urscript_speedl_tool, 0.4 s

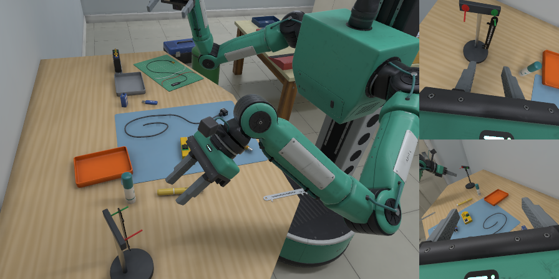R -121 330 1030, -29 24 -93, -95 0 30, 110. L -38 472 401, -67 67 -31, -46 -6 89, 45. Camera 648, 3 65 76, 100 -5 0

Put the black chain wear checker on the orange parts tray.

speedl(in_tool([-0.001, 0.002, -0.001, 0.00, 0.00, 0.00]), a=5) # right
rq_move(0) # right
speedl(in_tool([0.033, 0.018, 0.171, 0.28, 0.12, -0.08]), a=5) # left
rq_move(150) # left
